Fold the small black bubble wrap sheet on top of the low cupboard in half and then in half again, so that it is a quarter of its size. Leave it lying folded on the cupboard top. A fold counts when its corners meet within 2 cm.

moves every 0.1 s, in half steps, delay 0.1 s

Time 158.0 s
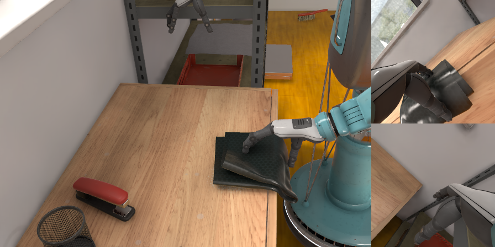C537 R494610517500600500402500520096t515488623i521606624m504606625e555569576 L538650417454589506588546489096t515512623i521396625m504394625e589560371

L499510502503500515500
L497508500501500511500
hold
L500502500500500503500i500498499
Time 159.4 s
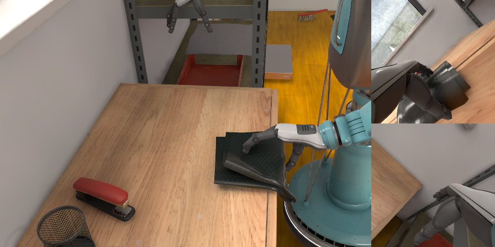C537 R494610517500600500402500520096t515488623i521606624m504606625e555569576 L537652417446584507583554489096t516510623i522394624m504394625e589565371

Lt500496501
Lm500499500
hold
hold
hold
Lm500501500
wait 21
Lt501499500
hold
hold
hold
Lt500499500
hold
hold
hold
hold
hold
hold
hold
hold
hold
hold
hold
hold
hold
L500496500499500492500
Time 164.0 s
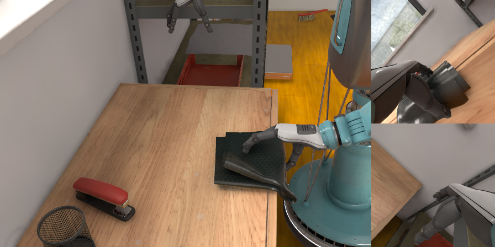C537 R494610517500600500402500520096t515488623i521606624m504606625e555569576 L537652417446584507583554489096t516509623i522394624m504394625e589565371

L501490498497500482500
L501486498497500476500t500499500
L503486500498500475500
L500486500498500475500
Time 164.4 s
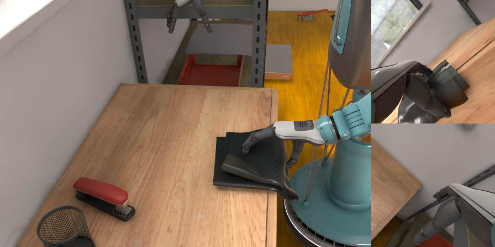C537 R494610517500600500402500520096t515488623i521606624m504606625e555569576 L538650417458590506590543488096t516508623i522394624m504394625e589557371

L500486500496500473500
L497484500496500473500t499499500
L497484500496500473500t499502501
L497486500496500473500t499504500
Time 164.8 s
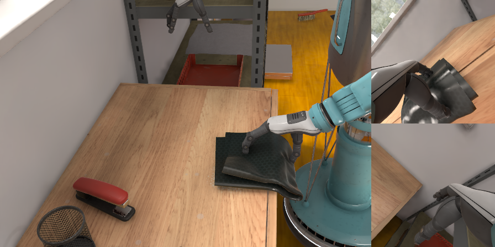C537 R494610517500600500402500520096t515488623i521606624m504606625e555569576 L538647417476597503596525488096t516508623i522394624m504394625e590548371

L496486502496500473500
L494486500496500473500t500502500
L492486501496500473500
L482488506497500476500
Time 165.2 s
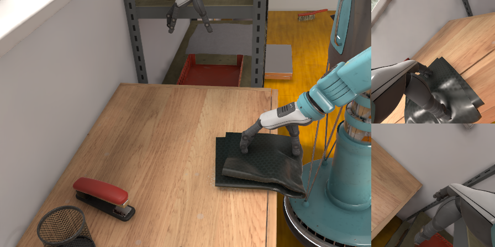C537 R494610517500600500402500520096t515488623i521606624m504606625e555569576 L538644417495600500599505487096t515512623i522394624m504394625e589543372

L471490512497500479500
L462492520500500484500
L458496522499500492500
L458498522
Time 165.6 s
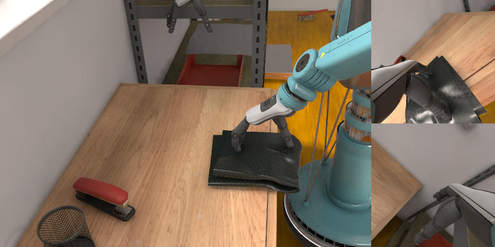C537 R494610517500600500402500520096t515488623i521606624m504606625e555569576 L531642420508600499599492487096t515512623i522394624m504394625e586547372

L458500522
L458500522
L456500523
L458500525
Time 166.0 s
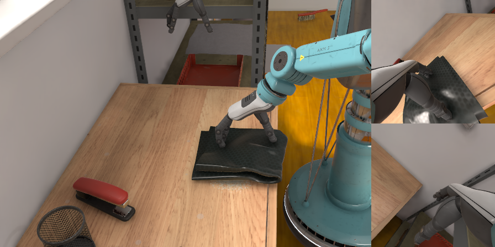C537 R494610517500600500402500520096t515488623i521606624m504606625e555569576 L523642424509600499599491487096t515512623i522394624m504394625e584560372

L458500525
L458500525
L459502526500502500500
L459500526e476550522
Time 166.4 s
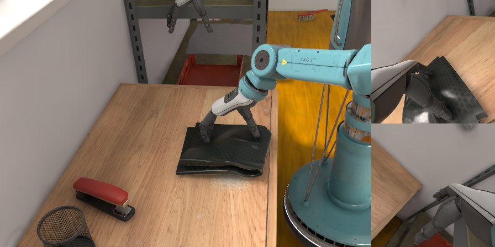C537 R494610517500600500402500520096t515488623i521606624m504606625e555569576 L514642430509600499599491487096t515512623i522394624m504394625e581575375

L461500524
L468500522
L476500519
L485488511
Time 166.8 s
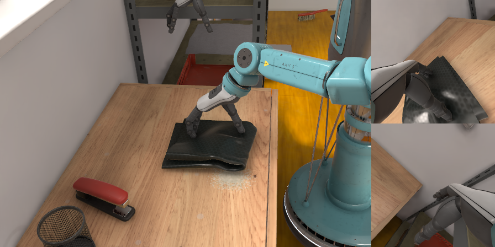C537 R494610517500600500402500520096t515488623i521606624m504606625e555569576 L507642434509600499599491486096t515512623i522394624m504394625e577582380

L495476503
L498464499502502501500
L500460497
L502460491502502501500
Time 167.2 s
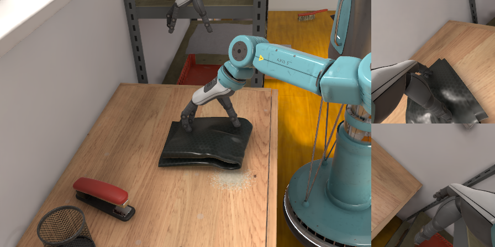C537 R494610517500600500402500520096t515488623i521606624m504606625e555569576 L505637435508600499599491485096t515512623i522394624m504394625e576580379

L506462487500502503500
L508464481499504504500
L508466478500506506500
L509472477502506504500
